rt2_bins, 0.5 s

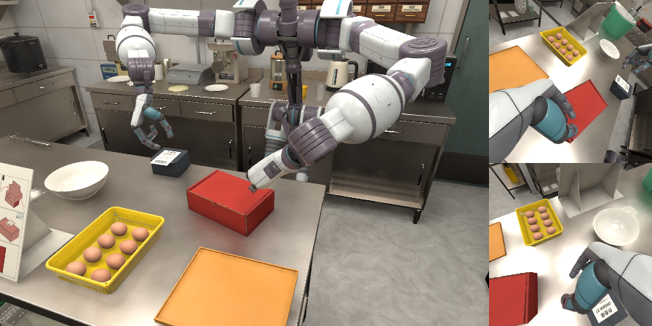R 646 -281 1002, -16 62 -77, 66 -51 -55, 24, tips 21 27 153, 22 89 154, 8 54 92. L 715 132 995, -76 -33 -56, -63 57 53, 13, tips 21 -41 153, 30 -74 155, 5 -75 154. Base. Camera 1443 409 1464, -79 -37 -49, -41 91 -2

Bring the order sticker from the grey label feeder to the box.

0 123 84 117 155 162 75 232 127 122 129 126 133 129 128 128 131 119 119 125 129 87 70 229 128 128 128 128 128 128 128 128 128 128 128 128
